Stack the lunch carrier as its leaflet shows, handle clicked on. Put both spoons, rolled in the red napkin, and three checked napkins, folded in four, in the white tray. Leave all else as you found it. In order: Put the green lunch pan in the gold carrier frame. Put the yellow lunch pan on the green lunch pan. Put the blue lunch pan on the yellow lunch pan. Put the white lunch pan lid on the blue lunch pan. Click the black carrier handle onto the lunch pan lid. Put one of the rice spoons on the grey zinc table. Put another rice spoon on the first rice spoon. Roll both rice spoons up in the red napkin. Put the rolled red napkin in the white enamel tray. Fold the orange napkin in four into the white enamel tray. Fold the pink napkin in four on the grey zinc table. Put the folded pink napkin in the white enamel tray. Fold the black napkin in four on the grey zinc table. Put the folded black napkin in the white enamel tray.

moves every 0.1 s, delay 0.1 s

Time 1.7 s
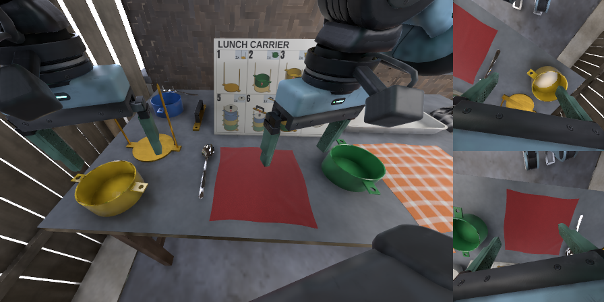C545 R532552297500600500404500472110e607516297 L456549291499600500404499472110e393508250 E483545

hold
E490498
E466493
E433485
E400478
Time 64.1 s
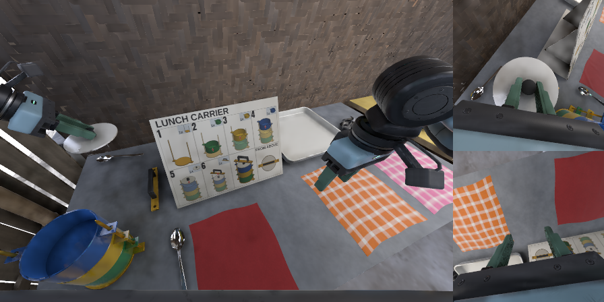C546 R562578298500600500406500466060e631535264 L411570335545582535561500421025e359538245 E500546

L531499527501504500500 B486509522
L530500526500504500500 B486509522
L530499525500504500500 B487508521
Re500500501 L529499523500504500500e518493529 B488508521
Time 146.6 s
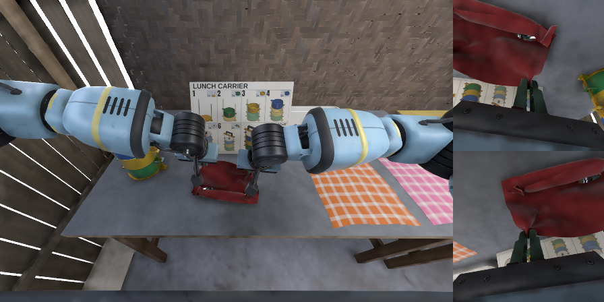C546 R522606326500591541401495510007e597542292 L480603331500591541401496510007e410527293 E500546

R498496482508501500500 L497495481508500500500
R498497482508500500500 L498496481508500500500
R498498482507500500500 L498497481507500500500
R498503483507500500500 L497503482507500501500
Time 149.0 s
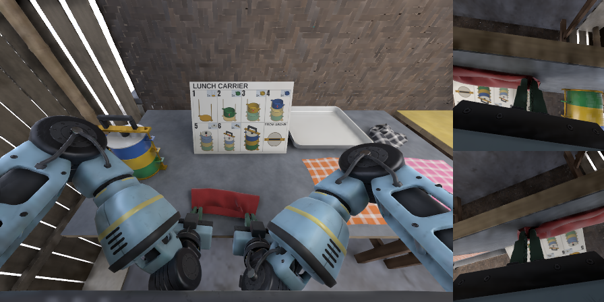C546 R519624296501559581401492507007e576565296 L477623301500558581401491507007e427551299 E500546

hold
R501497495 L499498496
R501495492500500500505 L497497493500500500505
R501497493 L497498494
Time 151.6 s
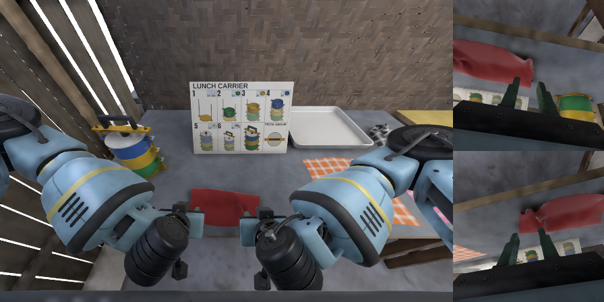C546 R520612294495581558400499493037e592550294 L472614297499582557400496504033e408536294 E500546

R494490512493485498500e518475494 L491491506487498498500
R493491510493485498500e514479494 L490490506487498498503
R493493510495485498500e512486494 L488488505487498498500
R492496510497484498505e510491495 L486486504487498498500
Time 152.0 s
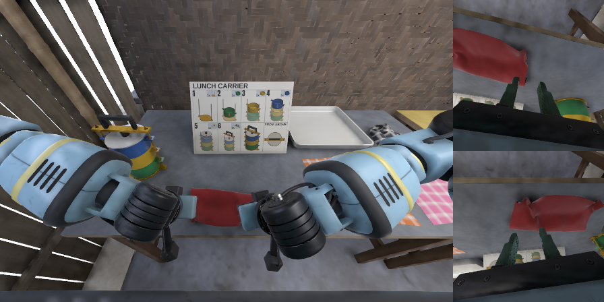C546 R517608299486587548404500471040e598542292 L467610299500592540400499502036e397530288 E500546

R492498509497484498500e507493496 L481484503486499499500
R492500509497484498500e506492497 L476481502485500500500
R491500509498483499500e504493497 L472478501485500500500
R491500508498483499504 L470476500484500500500
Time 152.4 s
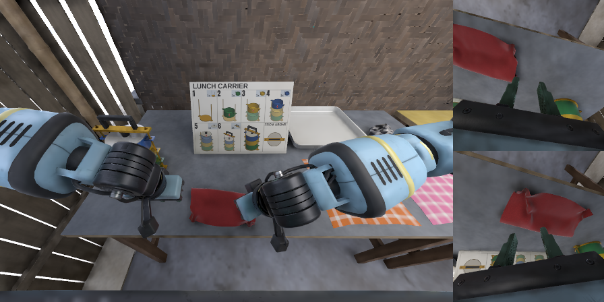C546 R514608303477589540414501448045e600539290 L458601300501598520400500501036e385525278 E500546

R491500508498483498500 L469476500484500500500
R491500509498483498503 L471477500485500500500
R491501508498484498500 L482486500491500500500
R492500508498484498500 L494495500
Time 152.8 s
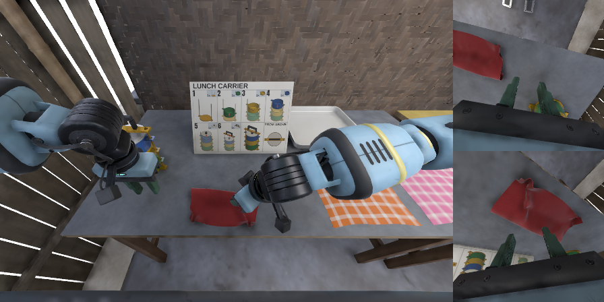C546 R510608306471591531430502429052e601537290 L447593300501600501400501501036e377524270 E500546

R493500508498483499500e498493500 L500500500499500501500
R492500508498483499504
R492502508498484498500
R491504507498484498500
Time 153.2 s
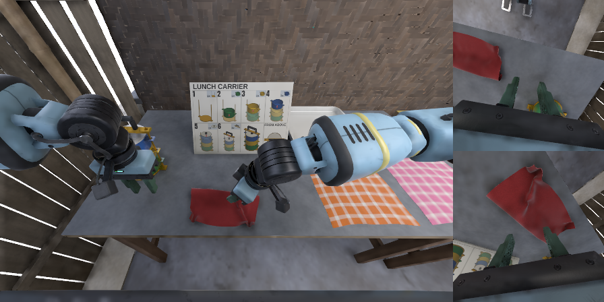C546 R506609310467592520450501414056e598535291 L447593301500600500400500501036e377524270 E500546

R491505506499484499500
R491508505500485500500
R491511504500485500500
R491512504500485500503
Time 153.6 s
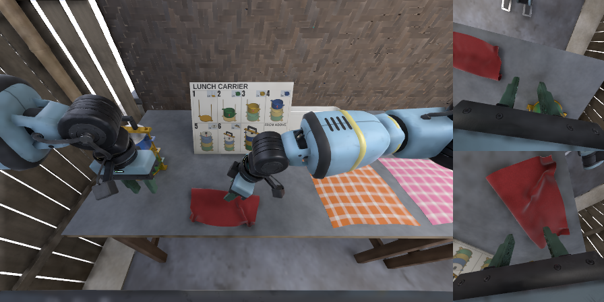C546 R503611312464593512468500405056e596537292 L447593301500600500400500501036e377524270 E500546

R490512504500485500500
R491511504500486500500e489507505
R495507502500492500500
hold
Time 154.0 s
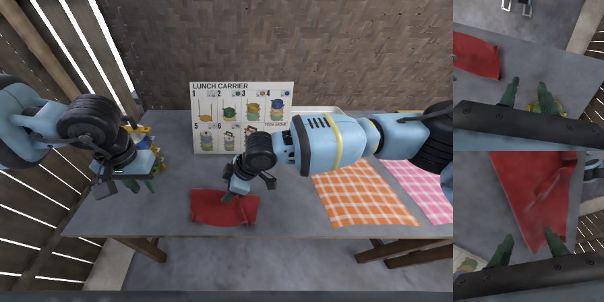C546 R499616313463593504489500401059e591540294 L447592300500600500400500501036e377523270 E500546

R500499500
R500500500500500500500
R500501500
hold
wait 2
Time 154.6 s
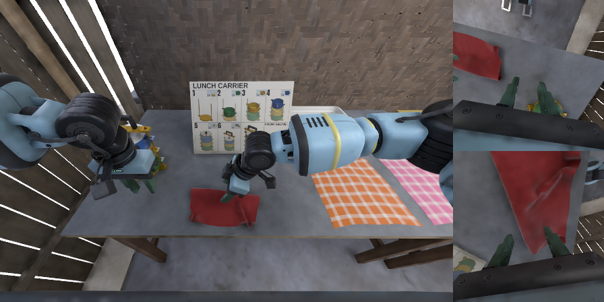C546 R499616313463593504489500401059e591540294 L447592300500600500400500501036e377523270 E500546

R498506500
R496512500500500500497
R495515500
R495514500
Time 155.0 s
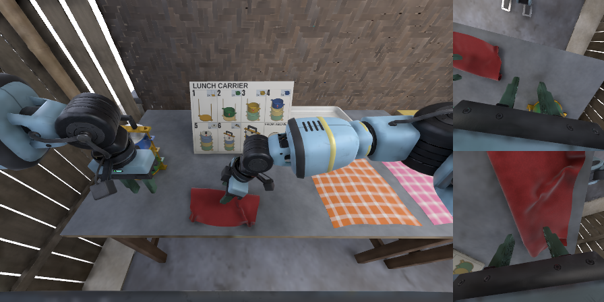C546 R498620313463593504489500401056e590543295 L447592300500600500400500501036e377523270 E500546

R496514500
R496513500
R497509500
hold
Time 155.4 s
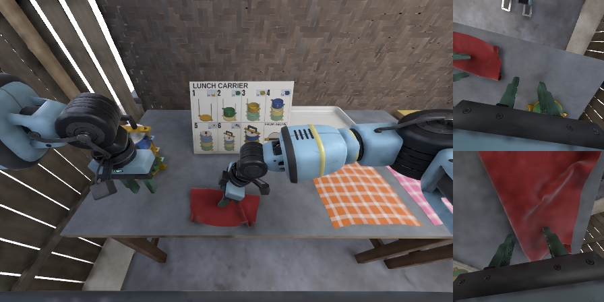C546 R496625313463593504489500401056e588546296 L447592300500600500400500501036e377523270 E500546

hold
R500499500500500500496
hold
R500500500500500500496
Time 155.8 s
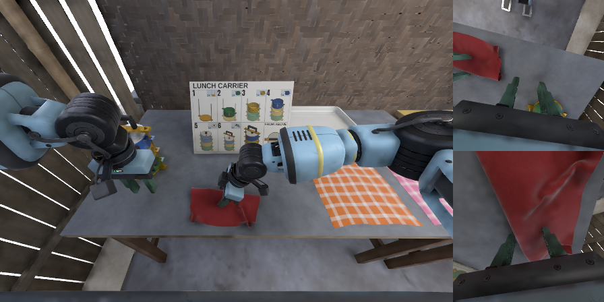C546 R496625313463593504489500401052e587546296 L447592300500600500400500501036e377523270 E500546

hold
R500500500500500500496
hold
R500500500500500500496
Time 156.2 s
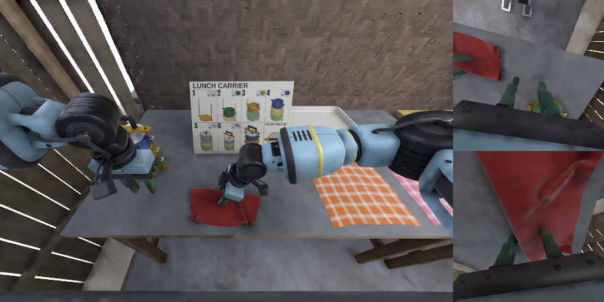C546 R496625313463593504489500401044e587546296 L447592300500600500400500501036e377523270 E500546

hold
hold
hold
R500500500500500500496
hold
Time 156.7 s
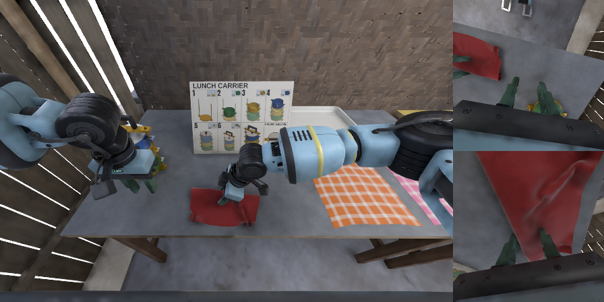C546 R496625313463593504489500401036e588546296 L447592300500600500400500501036e377523270 E500546

R500500500500500500496
hold
hold
hold
R500500500500500500496
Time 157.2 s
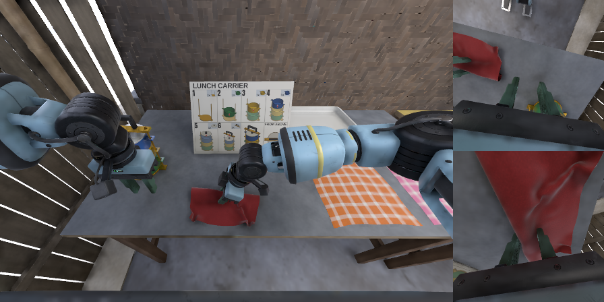C546 R496625313463593504489500401032e588546296 L447592300500600500400500501036e377523270 E500546

hold
R500500500500500500496
hold
hold
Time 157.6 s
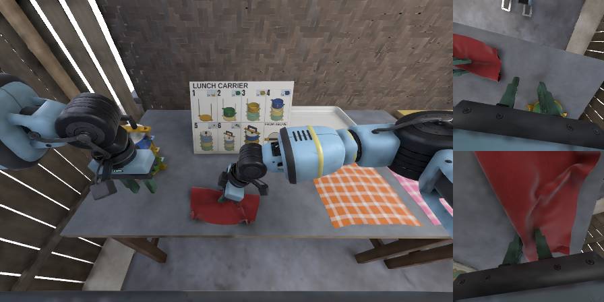C546 R496625313463593504489500401024e588546296 L447592300500600500400500501036e377523270 E500546

hold
R500500500500500500496
hold
R500500500500500500496
hold
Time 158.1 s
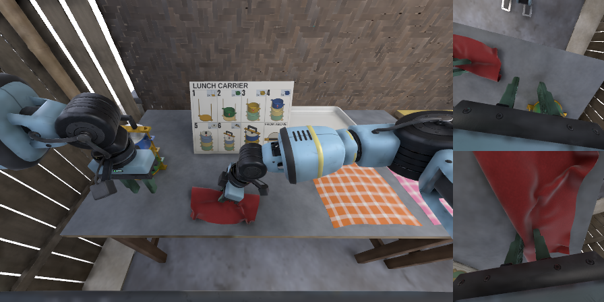C546 R496625313463593504489500401016e588546296 L447592300500600500400500501036e377523270 E500546

hold
hold
R500500500500500500496
hold
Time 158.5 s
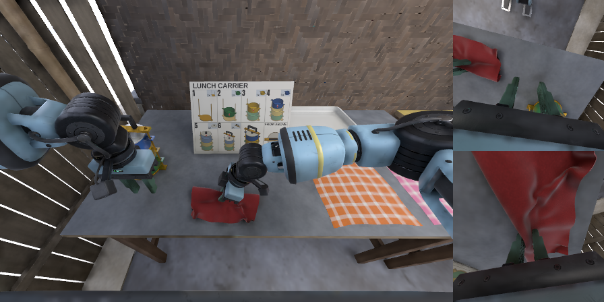C546 R496625313463593504489500401012e588546296 L447592300500600500400500501036e377523270 E500546

R500500500500500500497
hold
R500500500500500500497
hold
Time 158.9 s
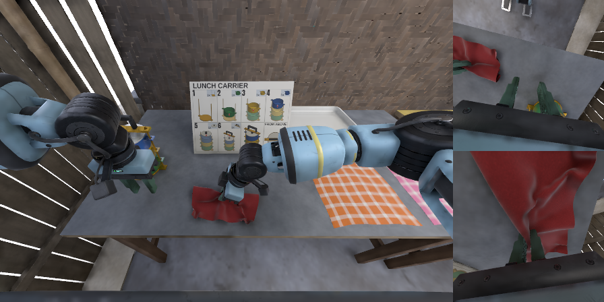C546 R496625313463593504489500401009e588546296 L447592300500600500400500501036e377523270 E500546

hold
hold
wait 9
R500496500
R500491500
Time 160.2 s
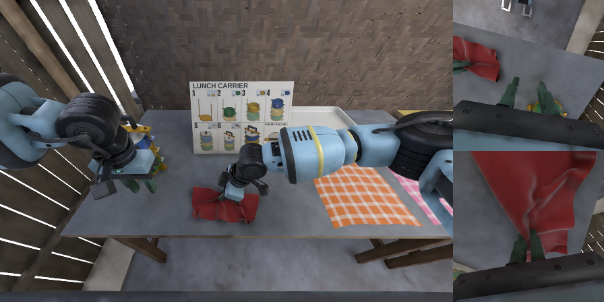C546 R496624313463593504489500401009e588546296 L447592300500600500400500501036e377523270 E500546

R500489500
R500489500e502490499
R500489500
R500489500
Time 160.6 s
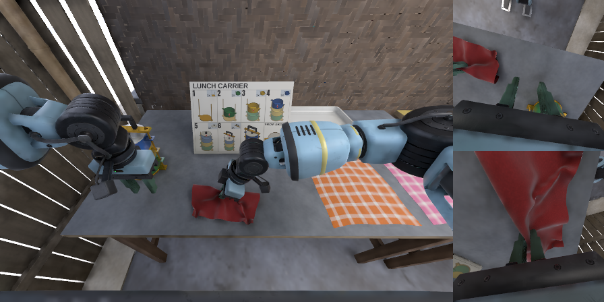C546 R496620313463593504489500401009e588543296 L447593301500600500400500501036e377524270 E500546

R500490500
R500489500
R500489500
R500490500
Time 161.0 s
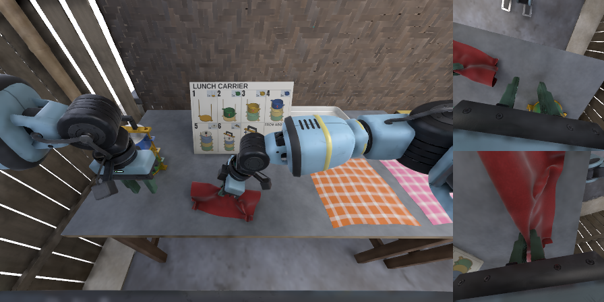C546 R496616313463593504489500401009e589541295 L447593301500600500400500501036e377524270 E500546

R500493500
hold
hold
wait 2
R501493500
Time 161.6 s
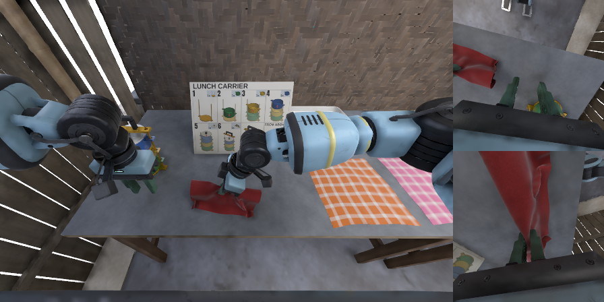C546 R496614313463593504489500401009e589540295 L447593301500600500400500501036e377524270 E500546

R501485499
R501480499
R501481499
R501482499e502487498
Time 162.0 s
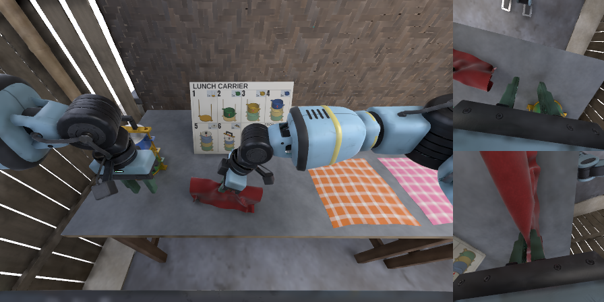C546 R497608313463593504489500401009e590537294 L447593301500600500400500501036e377524270 E500546

R502483498
R505483497500504500500
R507483497500509500500
R509484497500511500500
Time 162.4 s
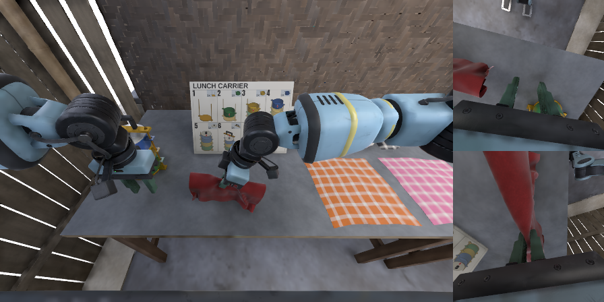C546 R498600312463593506485500401009e593531293 L447592300500600500400500501036e377523270 E500546

R510485497500511500500
R510486497500511500500
R510486496500511500500
R510487496500511500500
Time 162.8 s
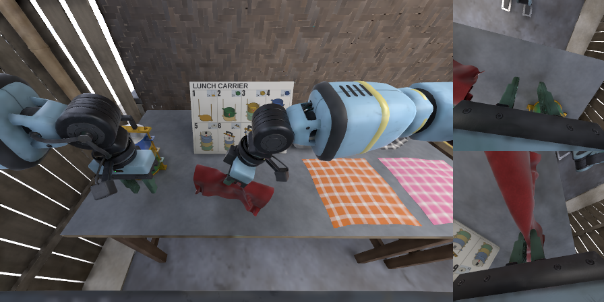C546 R502595311464593511471500404009e596527291 L447592300500600500400500501036e377523270 E500546

R511489497500511500500
R512492497500511500500e507489493
R512494497500511500500
R512496497500512500500
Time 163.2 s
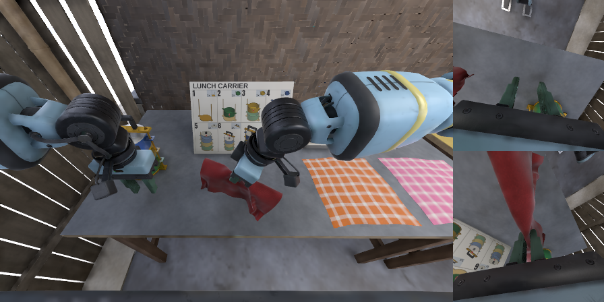C546 R507590309467593518453500412008e601522287 L447592300500600500400500501036e377523270 E500546

R513498497500512500500
R513498497500512500500
R513498497500511500500
R514498497500511500500
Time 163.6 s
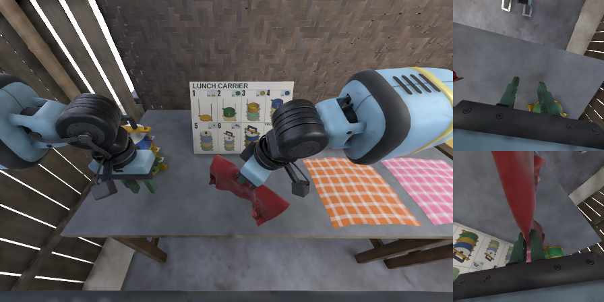C546 R512589308470593523438500421008e604521284 L447592300500600500400500501036e377523270 E500546

R513499497500511500500
R507499498500507500500
R502500499
hold
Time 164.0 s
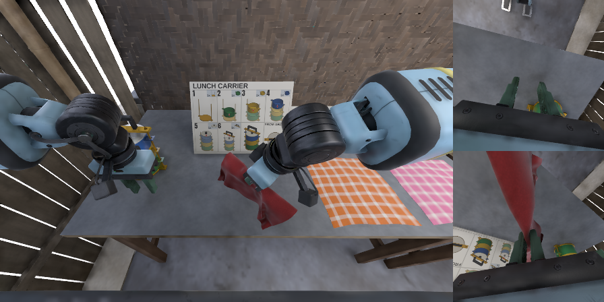C546 R517588307474593527429500430008e606520283 L447592300500600500400500501036e377523270 E500546

hold
hold
hold
hold
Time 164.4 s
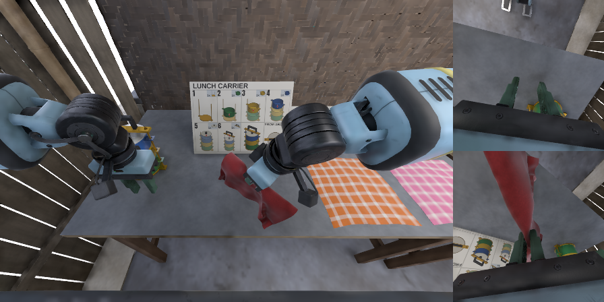C546 R517588307474593527429500429008e606520283 L447592300500600500400500501036e377523270 E500546

B501499500
B502496500
B504493500
B506489500
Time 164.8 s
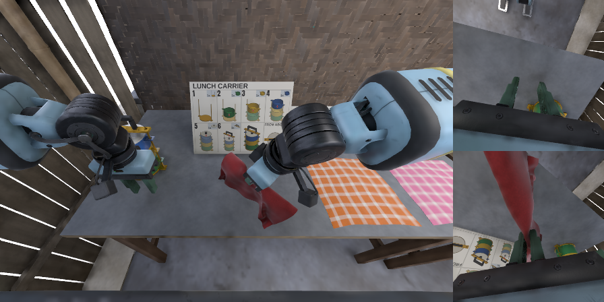C546 R517588307474593527429500429008e607520283 L447593300500600500400500501036e377523270 E500546

B508485500
B509482500
B510480499
B511477499
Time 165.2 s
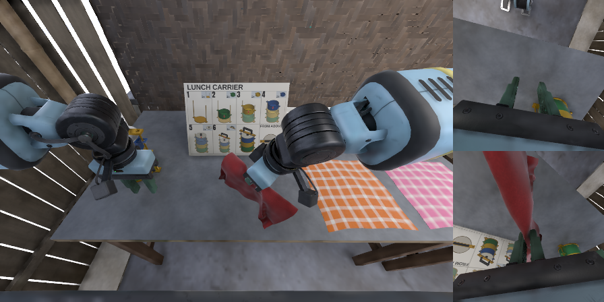C546 R517588307474593527429500429008e606520283 L447593300500600500400500501036e377523270 E500546

B513474500
B515471500
B516470500
L500500500 B516467500
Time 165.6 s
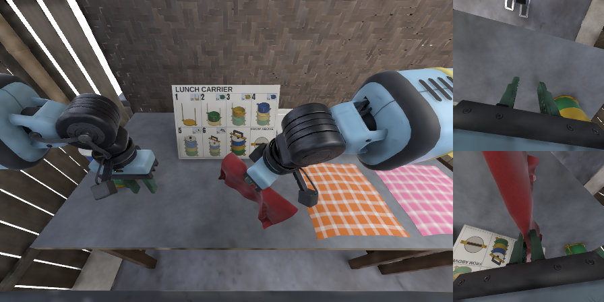C546 R517588307474593527429500429008e608520284 L447592300500600500400500501036e379524271 E500546

B517465500
B518464500
B519463500
B519462500
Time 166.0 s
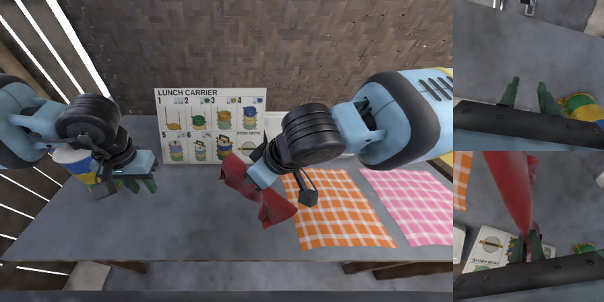C546 R516588307474593527429500429008e608520284 L447592300500600500400500501036e379524271 E500546

B520461499
B520460499
B520460500
B520460500
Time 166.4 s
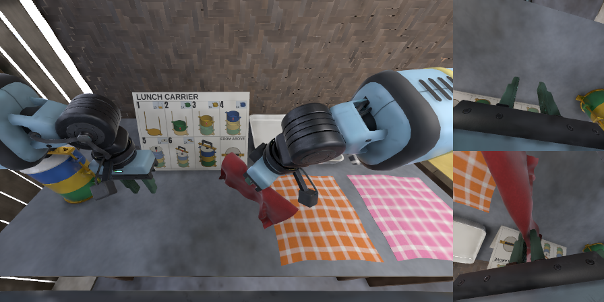C546 R516588307474593527429500429008e608520284 L447592300500600500400500501036e379523271 E500546

B520461500
B519462500
B519462500
B519463500
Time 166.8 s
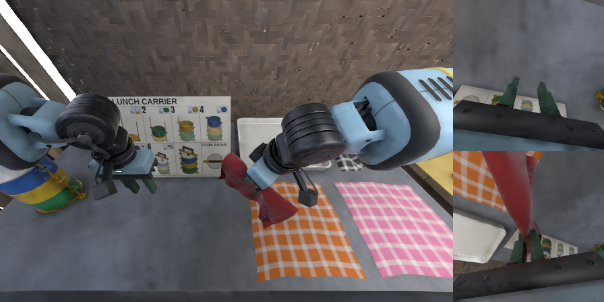C546 R516588307473593527429500429008e608520284 L447592300500600500400500501036e379523271 E500546

B518465500
B517467500
B515469499
B514471499
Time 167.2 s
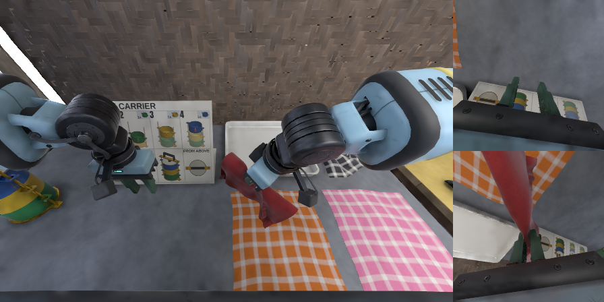C546 R516588307473593527429500429008e606520283 L446592300500600500400500501036e377523270 E500546

B513473500
B513476500
B511479500
B509482500
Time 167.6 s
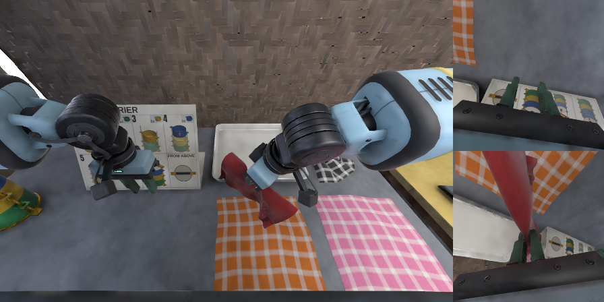C546 R516588307473593527429500429008e607520284 L446592300500600500400500501036e378523270 E500546

B507485500
R500499499 B506488500
B505491500
B503494500
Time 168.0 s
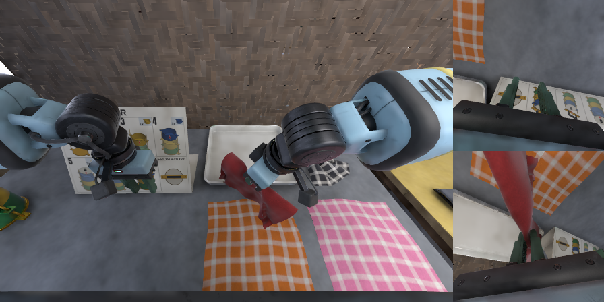C546 R517588307473593527429500429008e606520283 L446592300500600500400500501036e377523270 E500546

hold
hold
hold
hold
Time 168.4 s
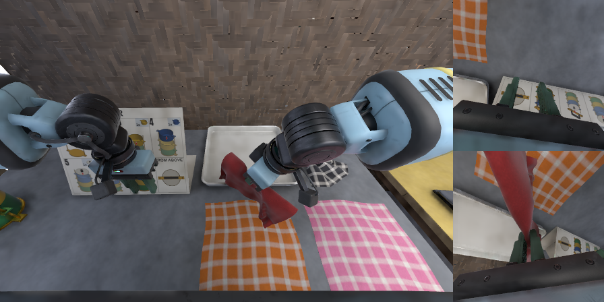C546 R517588307473593527429500429008e606520283 L447592300500600500400500501036e377524270 E500546

hold
hold
hold
hold
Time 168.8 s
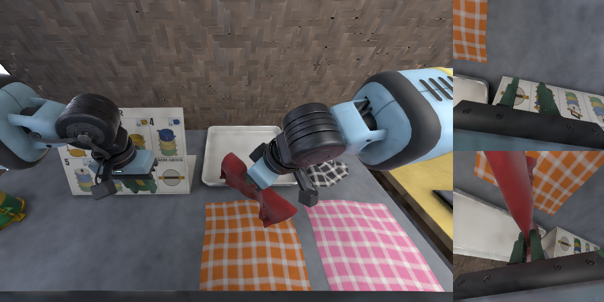C546 R517588307474593527429500429008e606520283 L447592300500600500400500501036e377523270 E500546

hold
hold
R500500502500501500500
R500500512500504500500
R499501522500508500500
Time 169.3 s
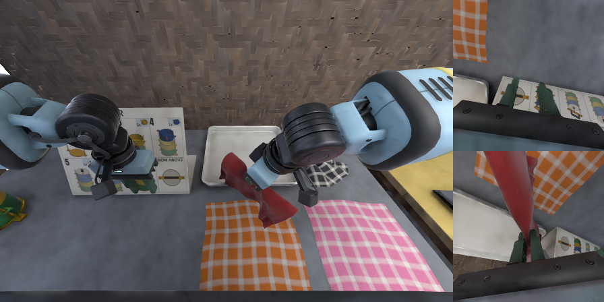C546 R517588308474593527428500430008e606520283 L447592300500600500400500501036e377524270 E500546

R499501528500511500500
R499501529500511500500
R499501529500511500500e490500506
R500501528500511500500e489500506
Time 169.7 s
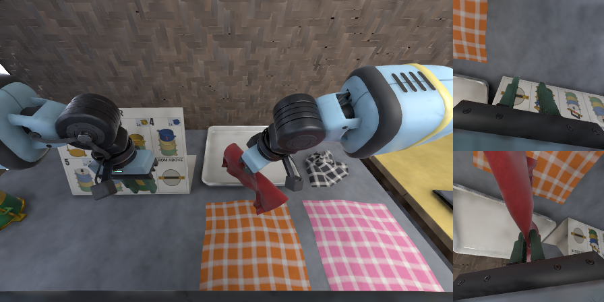C546 R516589319478593530419500442008e601521286 L447592300500600500400500501036e377523270 E500546

R499501528500511500500e488499506
R499501528501511500500
R499501528501511500500
R500503528500511500500
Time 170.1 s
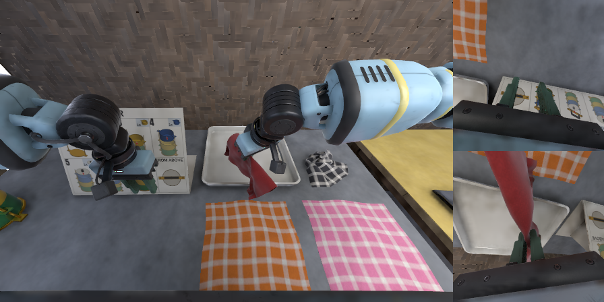C546 R516590332484593534410500456007e596522289 L447593300500600500400500501036e377524270 E500546

R499504528500511501500
R498505528500510500500
R498506528501510500500
R497507527501510500500e481503507
